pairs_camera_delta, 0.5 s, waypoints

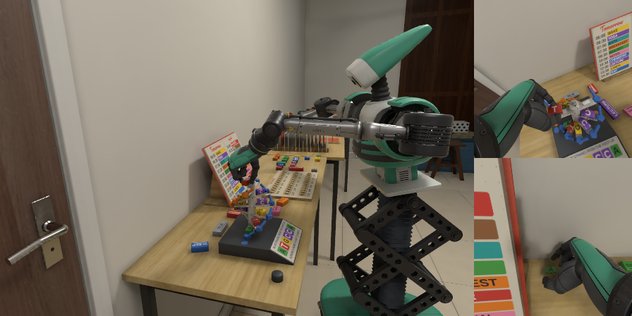R 22 36 1654, -31 93 -18, -77 -13 62, 25, tips 16 19 124, 15 74 126, 6 44 74, -10 41 66, -21 39 59. L 27 64 905, 15 82 56, 95 4 -31, 7, tips 15 -31 124, 15 -61 126, 6 -44 66, -10 -42 58, -22 -41 53. Base. Camera 519, -4 -97 -25

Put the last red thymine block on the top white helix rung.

R: position x=-1 y=-1 z=+1 rotation rx=+0.1 ry=-0.7 rz=-0.6 grip=+1 thumb thumb_x=+0 thumb_y=+0 thumb_z=+0 index index_x=+0 index_y=+0 index_z=+0 middle middle_x=+0 middle_y=+0 middle_z=-1 little little_x=+1 little_y=+0 little_z=+0 | L: position x=+1 y=+2 z=+4 rotation rx=+0.6 ry=-1.9 rz=-0.6 grip=-7 thumb thumb_x=+0 thumb_y=-5 thumb_z=-1 index index_x=+1 index_y=+6 index_z=-2 middle middle_x=+0 middle_y=+0 middle_z=+0 ring ring_x=+0 ring_y=+0 ring_z=+0 little little_x=+0 little_y=+0 little_z=+0 | base forward=+0 left=+0 turn_left=+0.0
